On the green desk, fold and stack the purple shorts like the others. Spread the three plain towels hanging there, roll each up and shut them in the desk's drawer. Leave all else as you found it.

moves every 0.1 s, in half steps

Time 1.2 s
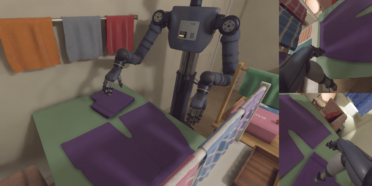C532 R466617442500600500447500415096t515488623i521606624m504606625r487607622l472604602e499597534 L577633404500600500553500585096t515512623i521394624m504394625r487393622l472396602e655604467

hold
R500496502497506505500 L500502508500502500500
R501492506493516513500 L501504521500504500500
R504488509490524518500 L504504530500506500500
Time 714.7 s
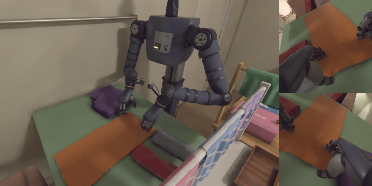C532 R490647432528596497430518431066t515506624i521587625m504588625r487587622l473588610e482620528 L516647405496596528570483570066t515494624i521413625m504413625r488412622l472410609e616609414

R495472487493500505500 L487474495497500505500
R495474487493500503500 L489474495497500505500
R495484493 L493484496
R498494498
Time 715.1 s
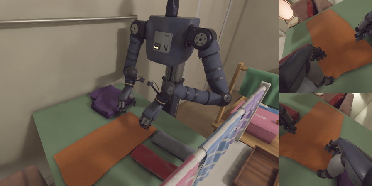C532 R489642430526596493430514430066t515506624i521587625m504588625r487587622l473588610e482620526 L514642404493596526570486570066t515494624i521413625m504413625r488412622l472410609e615609413

hold
hold
hold
Le492516525
Le483534556
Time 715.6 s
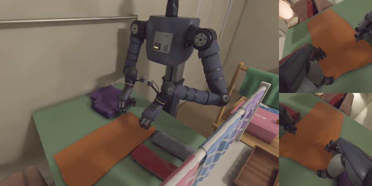C532 R489642430526596493430514430066t515506624i521587625m504588625r487587622l473588610e482620526 L514642404493596526570486570066t515494624i521413625m504413625r488412622l472410609e614610415

Le477540573
Le470536575
Le466532576
Le462528577
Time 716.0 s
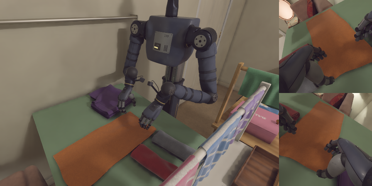C532 R489642430526596493430514430066t515506624i521587625m504588625r487587622l473588610e482620526 L514642404493596526570486570066t515494624i521413625m504413625r488412622l472410609e608618431

Le456522576
Le452518575
Le460512559
hold
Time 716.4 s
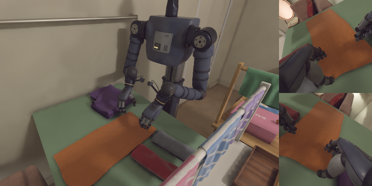C532 R489642430526596493430514430066t515506624i521587625m504588625r487587622l473588610e482620526 L514642404493596526570486570066t515494624i521413625m504413625r488412622l472410609e599622447

hold
hold
hold
R502502502498500502500 L500502502498500502500
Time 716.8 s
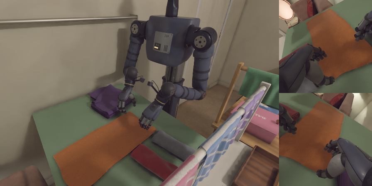C532 R489642430526596493430514430066t515506624i521587625m504588625r487587622l473588610e482620526 L514642404493596526570486570066t515494624i521413625m504413625r488412622l472410609e598622447

R505516505492500506500 L503516507492500506500e531494507
R511532507487500511500t500501500m500499500 L508530512489500512500r500501500e559490511
R515536507487502513500 L509536512486500515500m500501500e560488524
R512534509484500515500 L510534510486500515500e549486536
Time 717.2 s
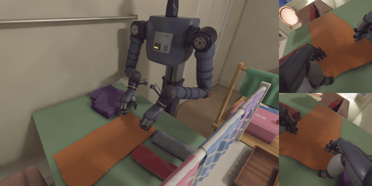C532 R491649431518597484429501430065t515507624i521587625m504587625r487587622l473588610e484621532 L515649406484597517571499570066t515494624i521413625m504413625r488413622l472410609e608620450

R507532506484500515500 L506532510486500515500
R505532505485500513500l499501500 L503532507486500515500t500499500l500501500
R503530503 L502530502i500501500
R502528500497500503500t500502500i500498500r500499500e498500508 L502528500497500503500i500499500r500501500
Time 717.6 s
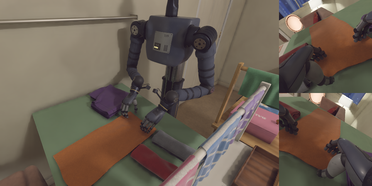C532 R491656431510596476430490430065t515507624i521587625m504587625r487587622l472589609e487620539 L516656406476597510571510570065t515493624i521413625m504413625r488413622l472411609e615618457

R500522498t500501500i500499500m500499500l500502499 L500522500t500494500i500502500m500502500
R498516500t500503500i500497500m500496500r500496500l500498500 L498518500t500496500i500503500m500503500r500503500l500503500
R498508500498500500500t501508500i500495500m500497500l500497500 L498508500500500502500t500493500m500502500
R498508500498500502500t501519499i500490500m500496500r500495500l500496499 L498508500498500502500t501482499i500508500m500505500r499505500l500505500
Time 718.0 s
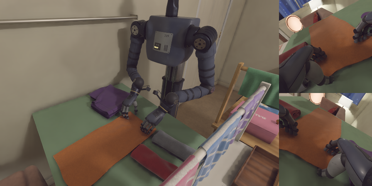C532 R491658431510596475430489430058t515509624i521582625m504584625r487584622l473583611e486620540 L516658407475596510571511570060t515491624i521416625m504416625r488416622l472414609e615618457

Rt502530496i499485499m500493499 L498508498498500502500t502471496i500514499m500508499
R495508497499500504500t502532493i499484498m500490498r500493500l500495498 L497508495497500503500t502468494i500515498m500509498r500506500l500505500
R497504497497500503500t502526492i500483497m500487498r500490500l499492499 L497506497497498503500t501481495i500513498m500510498r500509500l500509500
R500502500497500503500t501513496i500489498m500490499r500490500l499491500 L500502500497498503500t500495499i500507499m500509499r500511500l500511500
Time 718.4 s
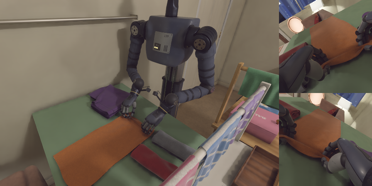C532 R491658430507596473430486430008t518544618i521563623m504571624r487576622l472576609e487620540 L515658406473596507570514570015t517460619i521433624m504427624r488424622l472423609e615618458

R500502502497500503500t499499501i500498500m500495500r500494500l500495500 L502502502497500503500t499505502i500502500m500506500r500510500l500509500
R500502500t498486505i500505501m500500501 L500502500t499507503i500499501m500503501r500508500l500506500
R498502498498500502500t498479506i500508502m500503502r500499500l500501500 L498504498500500502500t499508503i500498501m500500501r500503500l500502500
Rt498483505i500505502m500500502r500497500l500498500 L498504498498500502500t499511503i500498501m500500501r500501500l500499500
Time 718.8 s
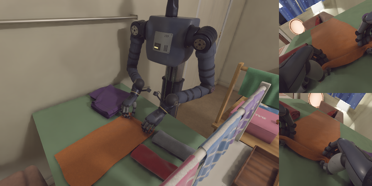C532 R490658430505596471431483430024t516531623i521569625m504570625r487571622l472573609e487620541 L515658405471595505570518569021t516468622i521433625m504431624r488432621l472430609e616617458

R498502500498502502500t499492502r500497500 L500502500498500502500t499503502m500499501r500503500l500502500
Rt499494501m500498500 Lt500496500i500502500m500501500
R500506500500500502500t499494501 L500504500500500500500t500495499i500503500r500503500l500503500
Rt499493501 Lt500497500r500503500l500503500
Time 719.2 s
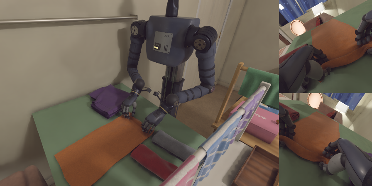C532 R490658430504595470430481431026t516528624i521569626m504568625r487569622l472571609e488620541 L515658405470595504570519569017t516465623i521434625m504432624r488434622l472433609e616617459

Rt499493501r500501500 Lt500501500r500503500
Rt498493502 Lt499503501r500503500
Rt498492502 Li500499500m500500501r500503500l500501500
Rt499496501i500497500m500497500r500497500l500497500
R498506500502500498500t499502500i500494500m500495500r500495500l500495500 L498502498t501492498i500505499m500503500
R497506497t499503500m500495500r500495500l500495500 L497502495502500498500t502480493i499512497m500506498l501501500
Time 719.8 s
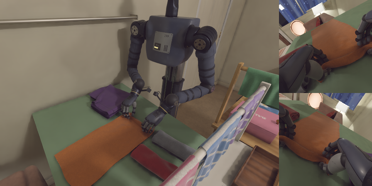C532 R490658430505595470430482431023t516528624i521566626m504566625r487567622l472568609e487620541 L515658405470595504570519569016t516466623i521435625m504433625r488435622l472435609e616617459

R493504494502500498500i500494500m500495500r500495500l500495500 L495502495505500497500t503471487i499516495m500509497r500503500
R491502494502500498500t500504500i500494500m500495500r500495500l500495500 L493500494i499514495m500508497r500503500l500502500
R491502494503500497500t500504500i500494500m500495500r500495500l500495500 L493500494503500497500t503479489r500503500l500502500
R493500494t500504500i500494500m500495500r500495500l500495500 L495500495503500497500t503478489i500514495m500506499l500503500
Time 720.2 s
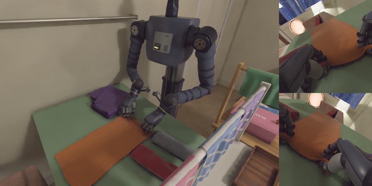C532 R489658429506596472430484430012t515532624i521559626m504559625r487560622l472562609e486620539 L513658404472596506570516570003t516457621i520439624m504439623r488440621l472437609e614618457

R497500497502500498500t500504500i500494500m500495500r500495500l500495500 L497500495i500515495r500501500
R498500498502500498500t499505500i500494500m500495500r500495500l500495500 L498500498502500498500t502482492i500513496l500502500
Rt499506500i500493499m500495500r500494500l500495500 Lt501489496i500510498m501503500r500501500l500502500
Rt500507500i500492498m500494500r500494500l501495500 L498500500t500493498i500507498m501502500r499502500
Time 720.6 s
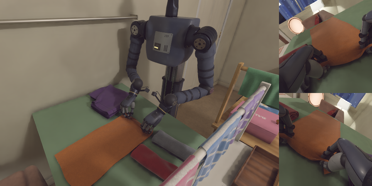C532 R488658428507596473430485430006t515533625i521554626m504555626r487555622l472556609e486620538 L513658404473596507570515570003t516457622i520439625m504439624r488442621l472440609e613619456

R500502500t500503499m500494499r500494500l501495500 Li500508498l500502500
Rm500493499r500494499l500495500 Lt500491497m500503499
Rt501518495i499491497m501495497
Rt502532489i498485494m501493496l500498500
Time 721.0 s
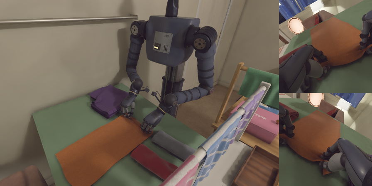C532 R488657428507596473430485430003t516532626i521550626m504551626r487549622l472550609e486620538 L513658403473596507570515570003t516458622i521439625m504440624r487443621l472442609e613619456

R500500500503500497500t504542480i498479490m501490494 L500498498503500497500r500501500l500501500
R498496500506500493500t504540480 L498494498505500495500
R497492497508502494500 L497490497508500494500
R497486497508500494500 L497484497508500494500i500508497
